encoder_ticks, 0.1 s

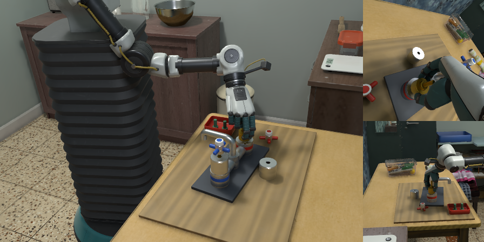R joints 25 -3 67 -38 -83 77, 522 -301 91, -1 1 -100, 28 -96 -1, 30, tips 14 24 124, 24 69 125, 6 69 125, -10 43 56, -22 42 51. Torso joints 410. Base. Camera 512 -1253 682, -16 85 -50, 99 15 -7
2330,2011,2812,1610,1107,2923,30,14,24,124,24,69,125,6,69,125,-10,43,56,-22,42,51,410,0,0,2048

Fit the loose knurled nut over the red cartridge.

2449,2006,2618,1613,972,3234,15,17,39,121,23,63,124,6,62,123,-11,42,57,-22,42,51,410,0,0,2048
